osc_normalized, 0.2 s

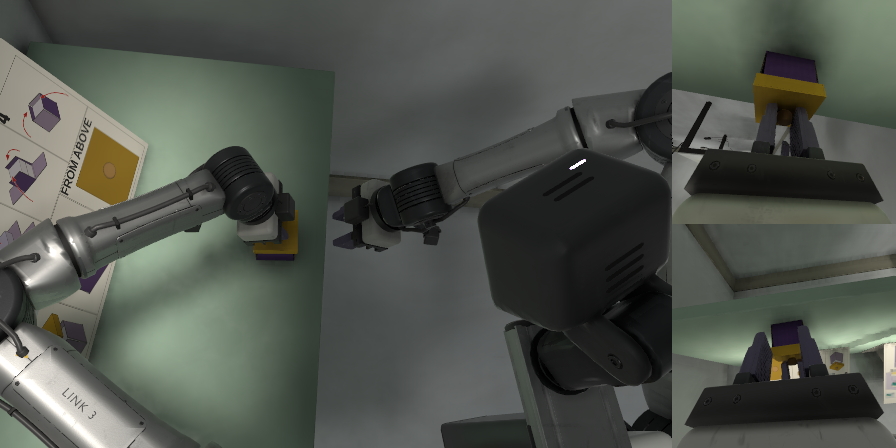R 434 55 856, 7 50 -86, -99 15 1, 35. L 452 168 865, -4 -28 -96, 99 -15 1, 20. Base. Camera 143 210 1740, 32 -15 -94, -16 -98 10

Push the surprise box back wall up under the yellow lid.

[0.000, 0.000, 0.000, 0.000, 0.000, 0.000, 0.26, 0.000, 0.000, 0.000, 0.000, 0.000, 0.000, 0.23, 0.000, 0.000, 0.000]
